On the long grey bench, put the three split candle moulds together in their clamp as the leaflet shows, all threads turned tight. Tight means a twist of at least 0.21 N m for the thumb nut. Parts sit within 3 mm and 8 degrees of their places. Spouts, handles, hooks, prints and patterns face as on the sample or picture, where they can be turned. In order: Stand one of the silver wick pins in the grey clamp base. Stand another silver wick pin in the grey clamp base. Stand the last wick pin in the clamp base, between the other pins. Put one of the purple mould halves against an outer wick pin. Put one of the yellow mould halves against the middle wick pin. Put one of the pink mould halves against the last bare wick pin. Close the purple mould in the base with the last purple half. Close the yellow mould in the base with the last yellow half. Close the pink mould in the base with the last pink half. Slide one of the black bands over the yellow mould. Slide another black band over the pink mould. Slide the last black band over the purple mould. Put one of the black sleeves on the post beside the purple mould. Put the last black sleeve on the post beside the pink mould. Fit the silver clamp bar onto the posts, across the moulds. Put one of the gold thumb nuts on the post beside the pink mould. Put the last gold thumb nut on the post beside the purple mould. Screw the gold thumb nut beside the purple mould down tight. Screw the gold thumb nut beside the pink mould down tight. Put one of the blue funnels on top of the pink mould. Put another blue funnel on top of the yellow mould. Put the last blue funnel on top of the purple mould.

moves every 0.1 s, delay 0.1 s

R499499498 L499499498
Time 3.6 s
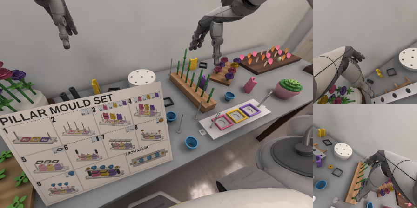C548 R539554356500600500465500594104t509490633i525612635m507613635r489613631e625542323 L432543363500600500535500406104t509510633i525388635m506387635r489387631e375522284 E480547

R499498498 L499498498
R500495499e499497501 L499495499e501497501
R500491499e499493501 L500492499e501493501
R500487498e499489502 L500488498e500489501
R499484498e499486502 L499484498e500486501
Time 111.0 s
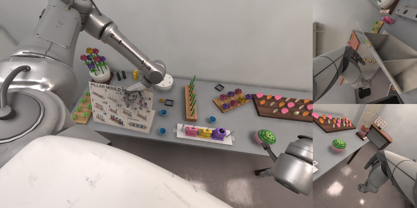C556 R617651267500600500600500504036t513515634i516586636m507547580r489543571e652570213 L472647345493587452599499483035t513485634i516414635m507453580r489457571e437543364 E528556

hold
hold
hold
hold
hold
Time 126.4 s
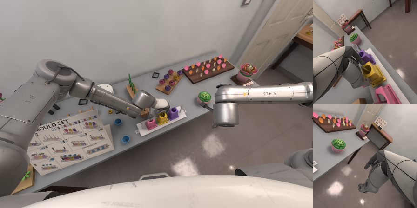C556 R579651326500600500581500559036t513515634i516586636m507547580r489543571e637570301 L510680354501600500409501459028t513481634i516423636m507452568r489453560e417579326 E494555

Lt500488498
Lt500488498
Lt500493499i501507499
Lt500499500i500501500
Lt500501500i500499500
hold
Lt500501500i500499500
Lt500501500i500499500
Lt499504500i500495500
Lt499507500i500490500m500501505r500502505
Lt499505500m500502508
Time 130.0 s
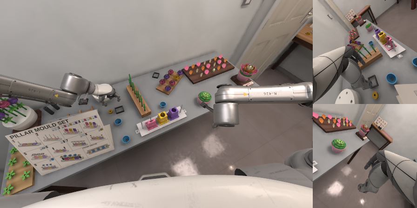C556 R579651326500600500581500559036t513515634i516586636m507547580r489543571e638570301 L434657360501600501413501451039t512487634i516411636m507453580r489456571e371547302 E494555

L447501493500498501500e483499479
L446502491500498500500e485498480
L447502489500498500500e487497481
L447503488500498500500e488501482
L447504487499498501500
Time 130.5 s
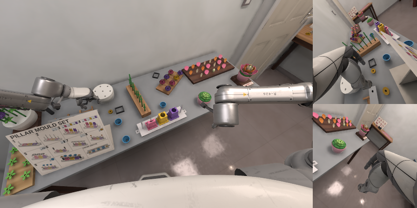C556 R579651326500600500581500559036t513515634i516586636m507547580r489543571e638570301 L405659355501600501415501448039t512487634i516411636m507453580r489456571e362545290 E494555

L448504487499498501500
L449505485500498500500e489510481
L449504484500498500500e488510477
L449505482500498501500e489513478
L450506481500498501500e491512482
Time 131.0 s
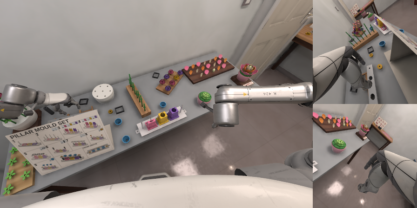C556 R579651326500600500581500559036t513515634i516586636m507547580r489543571e638570301 L377661348500600500417500445039t512487634i516411636m507453580r489456571e355547279 E494555

L451507479500498500500e494510487
L452507479500498500500e496511491
L452509478500498500500
L453509478500498501500
L455512477500498501500
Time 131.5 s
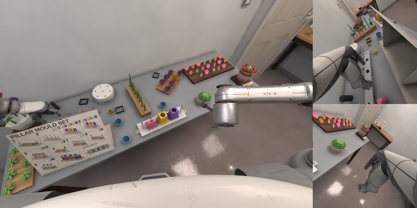C556 R579651326500600500581500559036t513515634i516586636m507547580r489543571e638570301 L350666337501600500419501442039t512487634i516411636m507453580r489456571e351554270 E494555

L459514478
L467514481500499501500
L478513487
L489510493500499501500
hold
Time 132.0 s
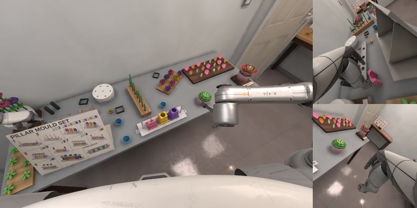C556 R579651326500600500581500559036t513515634i516586636m507547580r489543571e638570301 L332674328500600500420500440039t512487634i516411636m507453580r489456571e351565268 E494555

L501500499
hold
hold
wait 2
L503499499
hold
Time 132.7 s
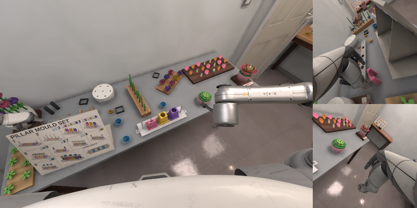C556 R579651326500600500581500559036t513515634i516586636m507547580r489543571e638570301 L331674328500600500420500440039t512487634i516411636m507453580r489456571e352566268 E494555

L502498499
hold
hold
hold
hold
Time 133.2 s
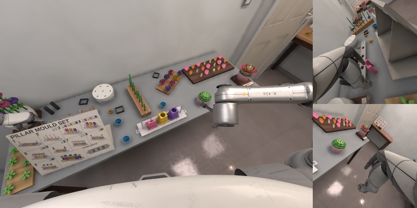C556 R579651326500600500581500559036t513515634i516586636m507547580r489543571e638570301 L332674328500600500420500440039t512487634i516411636m507453580r489456571e351566268 E494555

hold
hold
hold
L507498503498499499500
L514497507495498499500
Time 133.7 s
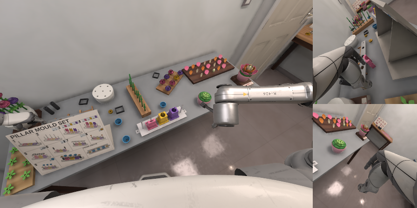C556 R579651326500600500581500559036t513515634i516586636m507547580r489543571e638570301 L332674328500600500420500440039t512487634i516411636m507453580r489456571e351566268 E494555

L522496513493498499500
L528495517491497498500
L529496518490497497500e509502519
L527498516491497497500e508507516
L520501511494498498500e507508513
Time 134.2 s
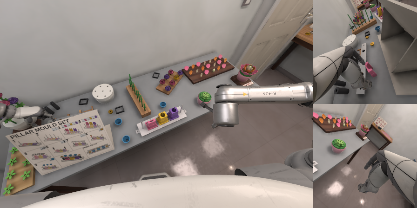C556 R579651326500600500581500559036t513515634i516586636m507547580r489543571e638570301 L343673335503599486423494437039t512487634i516411636m507453580r489456571e354564275 E494555

L513503507496499499500e507507511
hold
L503500500
hold
hold
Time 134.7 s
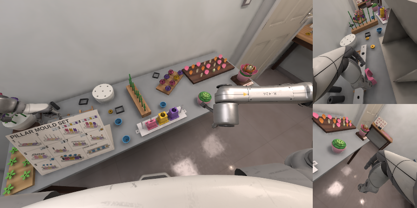C556 R579651326500600500581500559036t513515634i516586636m507547580r489543571e638570301 L349674338506598479424491436039t512487634i516411636m507453580r489456571e356566279 E494555

L501505499501499500500
L501512499
L500516499
L500517500
L501515499
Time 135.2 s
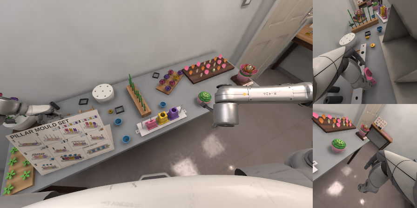C556 R579651326500600500581500559036t513515634i516586636m507547580r489543571e638570301 L349679338506598480425491435039t512487634i516411636m507453580r489456571e357571279 E494555

L501511499
L501505499
hold
L501499499500500500500
hold
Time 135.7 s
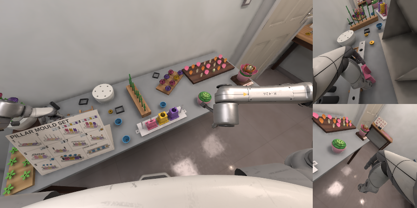C556 R579651326500600500581500559036t513515634i516586636m507547580r489543571e638570301 L349684338506598480425492435039t512487634i516411636m507453580r489456571e359576280 E494555

hold
Lt500501500i500501500
Lt500498500i500504500
hold
Li500505500
Lt500498500i500505500
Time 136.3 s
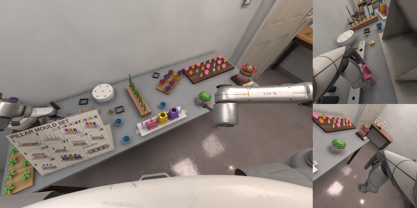C556 R579651326500600500581500559036t513515634i516586636m507547580r489543571e638570301 L349684338506598480425492435036t513486634i516415636m507453580r489456571e359577280 E494555

Lt500498500i500506500
Lt500498500i500506500
Lt501497500i500507500
Lt501496500i500507500
Lt500499500i500503499
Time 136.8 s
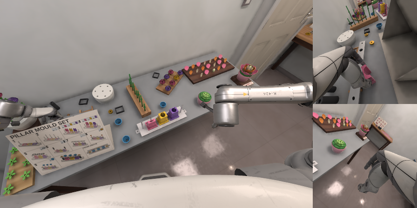C556 R579651326500600500581500559036t513515634i516586636m507547580r489543571e638570301 L349684338506598480425492435030t513484634i516422636m507453580r489456571e359577280 E494555

Lt500494499i501506498m500500499r500500499
Lt500489498i501510497m500500496r500500497
Lt501487498i502512497
Lt500488499m500500497r500500497
Lt500488499i501512498m500500497r500500497
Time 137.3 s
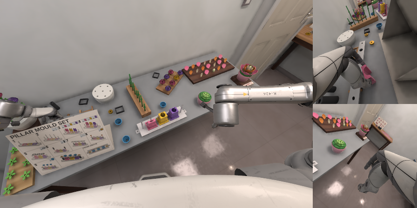C556 R579651326500600500581500559036t513515634i516586636m507547580r489543571e638570301 L349684338506598480425492435028t513483634i517424635m507453576r489456568e359577280 E494555

Lt501488499m500500497r500500497
Lt501487498m500500497r500500497
Lt501488498m500500497r500499497
L501497499t501488498m500500497r500499497
L501490499t501488498m500500497r500499497
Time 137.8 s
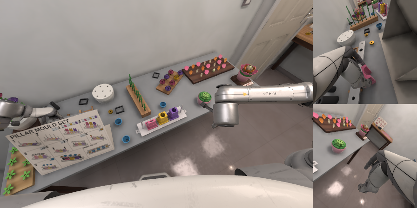C556 R579651326500600500581500559036t513515634i516586636m507547580r489543571e638570301 L349684338506598480425492435028t513482634i516424636m507453572r489456564e359577280 E494555

L504482500t501488498m500500497
L513476508500501500500t501488498m500499498r500499498
L525472517t501488498m500499498
L535473523500502500500t500488499r499499499
L542476526500503500500t500488499
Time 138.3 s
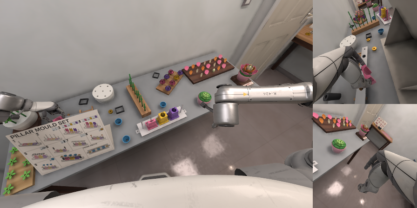C556 R579651326500600500581500559036t513515634i516586636m507547580r489543571e638570301 L356674344506598480424491436029t513482634i516424636m507452568r489454561e357567281 E494555

L545479527500503500500t500488499
L547480526500503499500t500488498
L549481523500503499500t500488498e513485522
L550482521500503500500t500488498e514486523
L550483519501503500500t500488498e514487521
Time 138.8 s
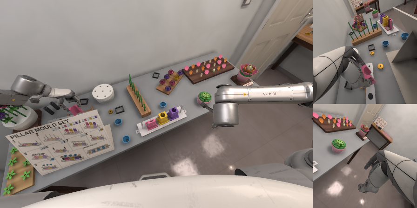C556 R579651326500600500581500559036t513515634i516586636m507547580r489543571e638571301 L381664358505598480420491440029t513483634i516424636m507452568r488454560e361557290 E494555

L551484517501503499500t500488498
L552484514500503499500t500488498
L553485511500504500500t500488499
L553485508500504500500t500488499
L554486506500503500500t500488499
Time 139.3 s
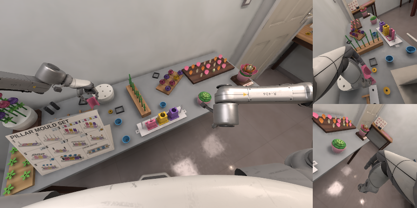C556 R579651326500600500581500559036t513515634i516586636m507547580r489543571e638570301 L408656366503598480417491446029t513483634i516424636m507452568r488454560e369549300 E494555

L555487503500503500500t500488498
L555487500501504499500t500488498
L554488496501504499500t500488498
L554489493500503499500t500488498
L555489490500503500500t500488498
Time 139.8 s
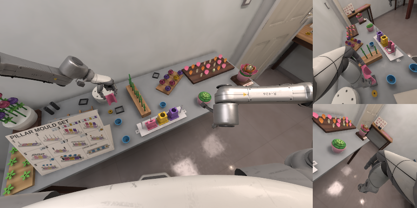C556 R579651326500600500581500559036t513515634i516586636m507547580r489543571e638570301 L437650366502598480413492451029t513483634i516424636m507452568r488454560e379543309 E494555

L554490487500503500500t500488498i502513497
L553492484500503500500t500488499
L552493482500503499500t500488499
L551494480500503499500t499488499
L550495478500503499500t499487498i501512497
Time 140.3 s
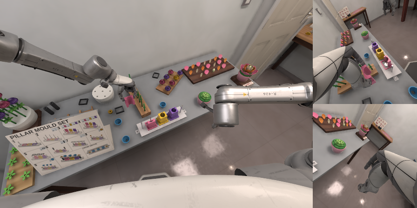C556 R579651326500600500581500559036t513515634i516586636m507547580r489543571e638570301 L466646359501598479411491456029t513483634i516425635m507452568r488454560e391537318 E494555

L550499475500503500500t499487498
L547504475501503500500t500487498
L536518479501503499500t500488499
L523533485500502499500t499488499
L510542492t499488499
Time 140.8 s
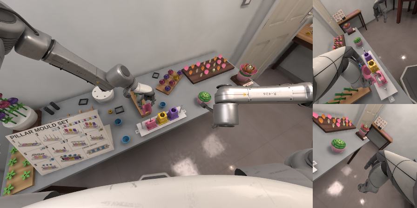C556 R579652326500600500581500559036t513515634i516586636m507547580r489543571e637570301 L489651348500598479408492461029t513483634i516425635m507452568r488454560e406538327 E494555

L502544496t499487498
L498540498t499487498
L498534499t499487498
L500527499t499488498
L500520498t499488498
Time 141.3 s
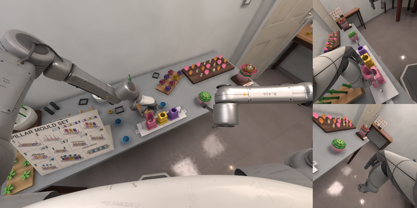C556 R579651326500600500581500559036t513515634i516586636m507547580r489543571e638570301 L492672346500598479408492461029t513483634i516425635m507452568r488454560e410558328 E494555

L499511498t499487498
Lt499487498
Lt499487498
Lt499487498
Lt499488499
